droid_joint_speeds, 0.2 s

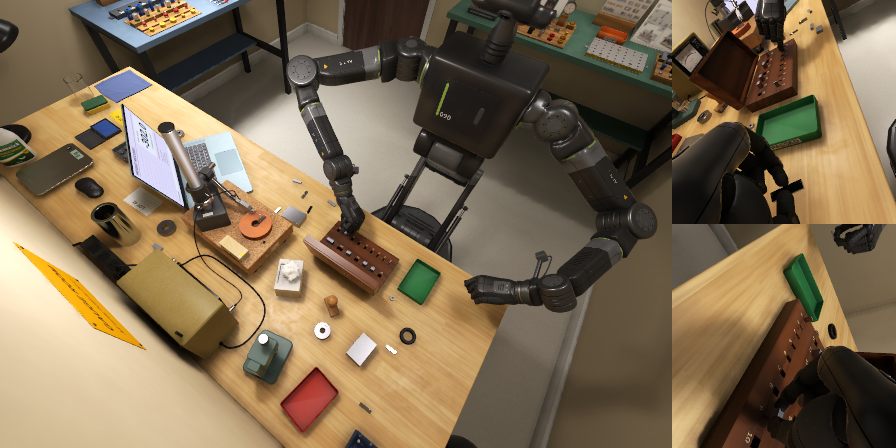R joints 81 50 -113 109 60 -22 -23, 441 -127 808, 42 -3 -91, 2 100 -3, 0, tips 15 38 124, 16 58 125, 7 45 64, -10 43 57, -22 42 52. L joints 22 64 -30 97 104 -65 -60, 387 306 830, -6 -13 -99, -34 93 -10, 0, tips 17 -35 106, 19 -55 108, 6 -45 63, -10 -42 56, -22 -41 51. Torso joints 303. Base. Camera 926 139 1712, -45 -29 -84, -59 80 4

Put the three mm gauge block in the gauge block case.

[0.00, 0.00, 0.00, 0.00, 0.00, 0.00, 0.00, 1.00, -0.001, -0.021, 0.006, 0.000, 0.020, 0.006, 0.000, 0.000, 0.000, 0.000, 0.000, 0.000, 0.000, 0.000, 0.000, -0.16, 0.13, 0.02, 0.41, -0.21, 0.54, 0.99, 1.00, 0.000, 0.000, 0.000, 0.000, 0.000, 0.000, 0.000, 0.000, 0.000, 0.000, 0.000, 0.000, 0.000, 0.000, 0.000, 0.001, 0.000, 0.000, 0.00]
